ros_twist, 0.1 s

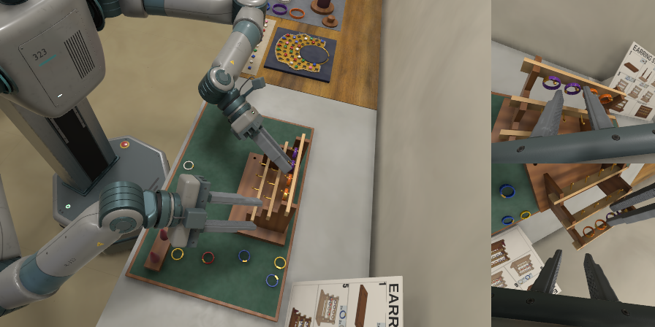R 761 -150 223, 72 55 -42, -15 72 67, 42. L 772 30 177, 87 -18 -45, 16 -77 62, 38. Base. Camera 826 -407 828, -19 50 -84, 89 45 7

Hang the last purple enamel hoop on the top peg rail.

right_twist: {linear: {x: 0.010, y: -0.024, z: -0.177}, angular: {x: -0.86, y: -0.16, z: 0.26}}
right_gripper: {position: 0.042}
left_twist: {linear: {x: -0.059, y: 0.016, z: 0.034}, angular: {x: 0.00, y: 0.00, z: 0.00}}
left_gripper: {position: 0.045}
cmd_vel: {linear: {x: 0.000, y: 0.000}, angular: {z: 0.00}}
